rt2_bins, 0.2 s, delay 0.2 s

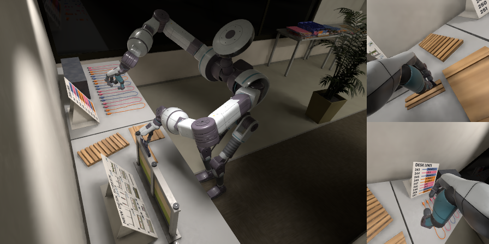R 757 -328 354, 0 0 -100, 61 -79 0, 24, tips 24 27 134, 25 89 135, 9 54 92. L 654 -39 76, 0 -1 -100, -100 1 0, 0, tips 21 -49 153, 33 -69 154, 9 -67 155. Base. Camera 1018 1007 1150, -41 -66 -63, -88 46 8

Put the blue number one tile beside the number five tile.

0 128 128 128 128 128 128 202 128 128 128 128 128 128 128 128 128 133 138 161 129 128 128 255 128 128 128 128 128 128 128 128 128 128 128 128
